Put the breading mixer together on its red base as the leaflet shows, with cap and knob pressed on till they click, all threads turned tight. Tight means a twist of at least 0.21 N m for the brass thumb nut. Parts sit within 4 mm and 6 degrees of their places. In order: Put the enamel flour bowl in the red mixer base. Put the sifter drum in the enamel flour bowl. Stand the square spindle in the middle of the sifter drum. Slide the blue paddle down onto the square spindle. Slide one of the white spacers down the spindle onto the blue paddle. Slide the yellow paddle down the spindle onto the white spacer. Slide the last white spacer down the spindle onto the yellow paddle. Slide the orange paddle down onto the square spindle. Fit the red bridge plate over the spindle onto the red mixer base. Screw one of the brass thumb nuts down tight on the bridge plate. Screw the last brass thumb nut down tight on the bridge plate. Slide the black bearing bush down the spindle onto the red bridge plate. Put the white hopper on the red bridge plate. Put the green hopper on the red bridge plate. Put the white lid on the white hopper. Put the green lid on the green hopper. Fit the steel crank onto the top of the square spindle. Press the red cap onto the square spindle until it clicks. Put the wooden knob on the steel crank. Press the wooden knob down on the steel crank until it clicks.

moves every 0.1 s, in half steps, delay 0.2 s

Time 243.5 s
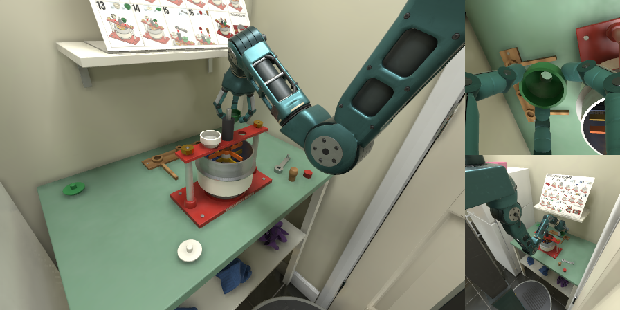C532 R504557405493596529488528405043t500471652i527516652m474515652e547541334

R519480417489530494500
R519496428489524494500
R516502445490518496500
R512504461493514496500
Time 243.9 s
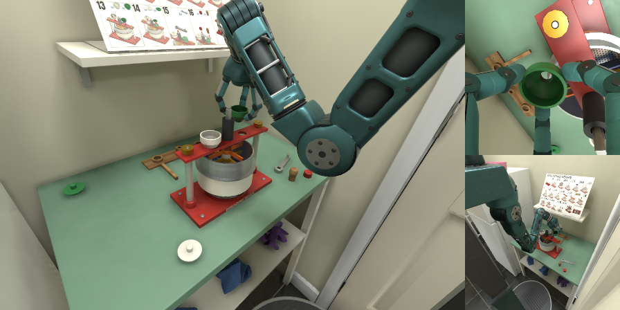C532 R508552388501597522469521407043t500471652i527516652m474515652e544541331

R506502480
hold
R500500500
hold
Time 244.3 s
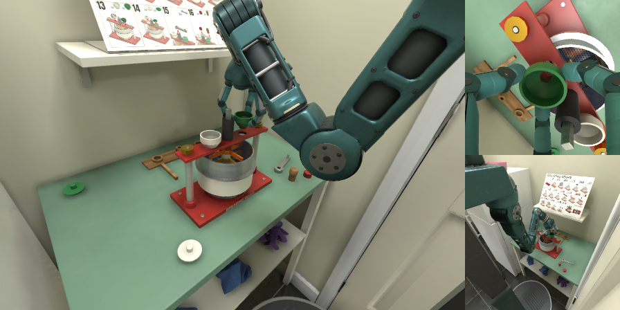C532 R510552383504598519463519409043t500471652i527516652m474515652e545542329

R500500500
R500504500
R500510500497500500500
R500512500
R501512501499500501500
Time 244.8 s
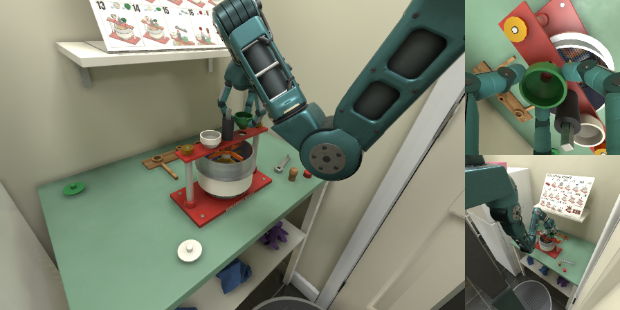C532 R510553383504598518464519409043t500471652i527516652m474515652e545542329

R501512501499500501500
R501512501496500501500
R499512501
R499512501
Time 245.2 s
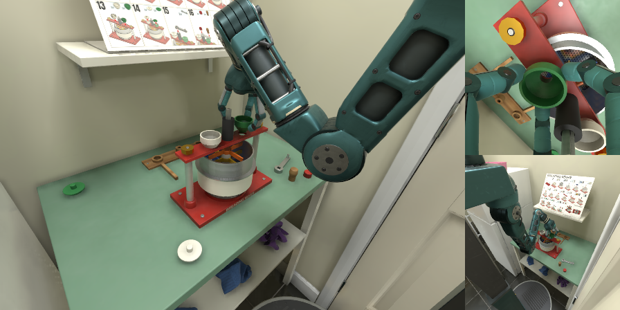C532 R510556383503599516463516408043t500471652i527516652m474515652e546542329

R500512500
R501510499
R501510499
R500506500
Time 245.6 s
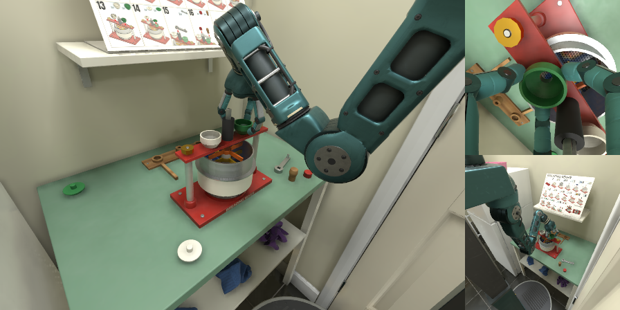C532 R510558383503599516463516408043t500471652i527516652m474515652e547542328

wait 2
Rt500506498i492495497m508495497
R500500500t500499500i499500500m501500500
Ri501500500m499500500
R500496500t500499500i501501500m499501500
R500478500t500498500i502501500m498501500
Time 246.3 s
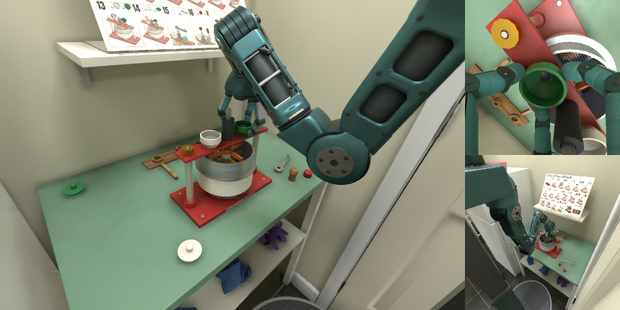C532 R510559383503599516463516408046t500470652i528516652m473516652e547542328

R501460501t500497500i502501500m498501500
R507456501t500493500i506503500m494503500
R518462502503498500500i504502500
R541472505507494499500t500495500
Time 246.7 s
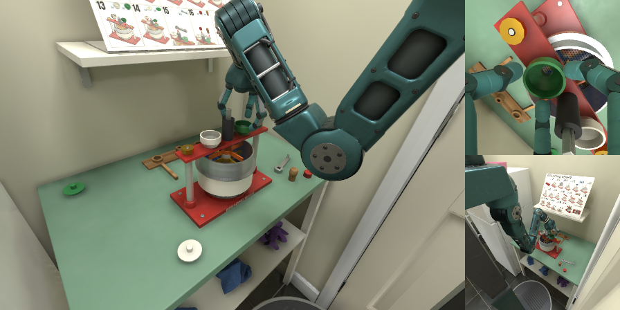C532 R511552383503599516463516408053t500466652i531518652m470517652e544541330

R561484505510490496500
R557498486510484496500
R537510458510480496500
R502524428504476496500
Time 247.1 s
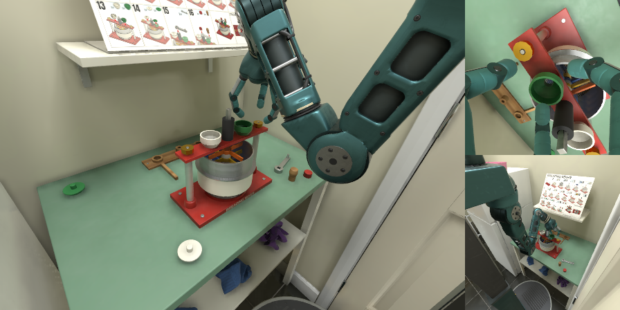C532 R522549382503597523472523407061t500461652i533519652m466519652e551543327

R475530409501472496500
R460536405500472497500
R453538406497474497500
R450540409494474497500
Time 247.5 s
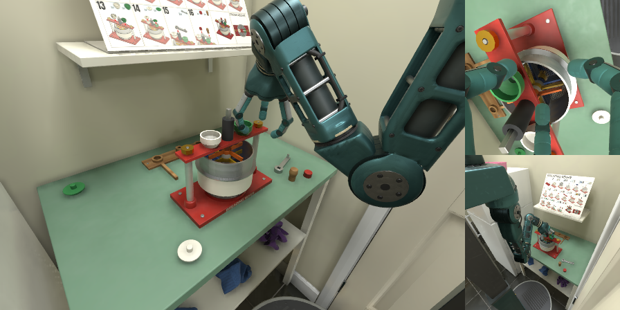C532 R518554366501597526489526404061t500461652i533519652m466520652e563545318

R447544412492474497500
R444548415490474496500
R443552419487472496500
R440556422484470496500
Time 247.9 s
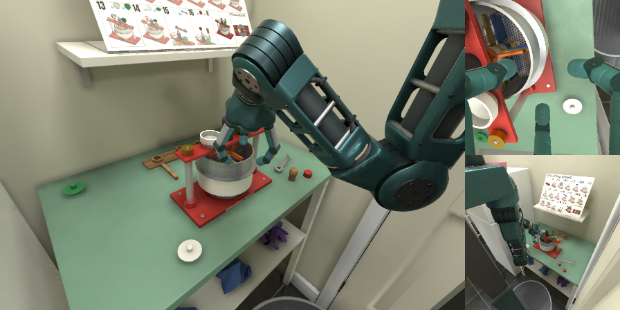C532 R507563348500597522508522403061t500461652i533519652m466520652e565545317

R440560427482472496500
R438562434482472496500
R438562440483472497500
R447556449483476500500
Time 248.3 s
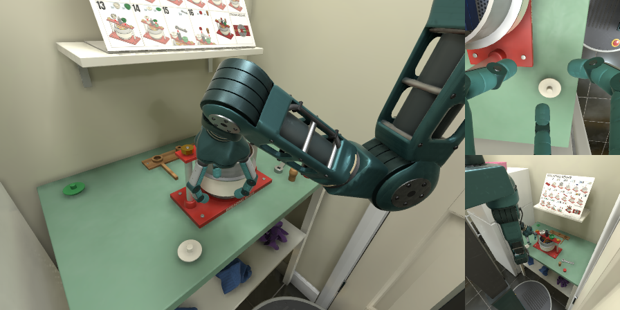C532 R495575332500599512529511405061t500461652i533519652m466520652e561545317

R455548457483480500500
R465538467489484500500
R475526477493488501500
R486514489496494501500
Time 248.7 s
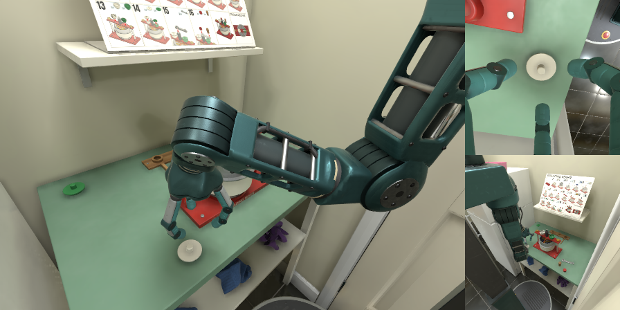C532 R486586323501600502543502410061t500461652i533519652m466520652e556544316

hold
hold
hold
R500506500t500505500i495497500m505497500
R500512500t500510500i491495500m510494500
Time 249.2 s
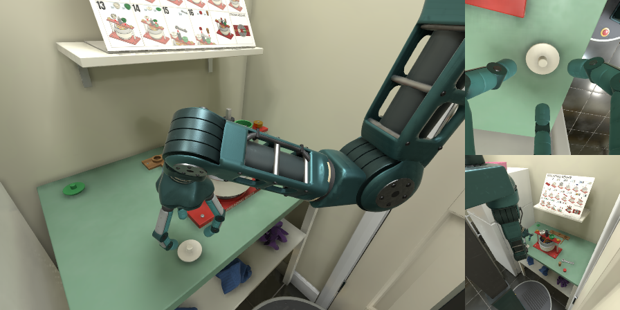C532 R484587321500600500545500411061t500461652i533519652m466520652e555544316

R500516500t500511500i490494500m510494500
R500516500t500508500i494497500
R501516501t500503499i495497498m505497498
R503516500t500501500i499499500m502499500
